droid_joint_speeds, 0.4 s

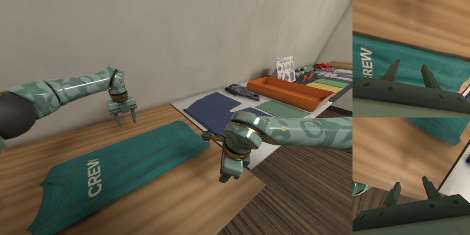R joints 107 44 -96 125 -130 104 -20, 448 -164 89, 14 -3 -99, 93 -35 14, 56. L joints 114 23 -106 51 -107 104 25, 668 234 131, 0 -1 -100, 52 -85 1, 56. Torso joints 224. Base. Head 0 34. Camera 206 0 476, 83 0 -56, 0 -100 0

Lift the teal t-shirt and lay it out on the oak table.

[-0.12, -0.58, 0.10, -0.35, -0.01, 0.12, 0.55, 0.49, -0.07, 0.01, 0.01, 0.02, -0.01, -0.08, 0.05, 0.45, 0.000, 0.000, 0.000, 0.000, 0.00, 0.00]
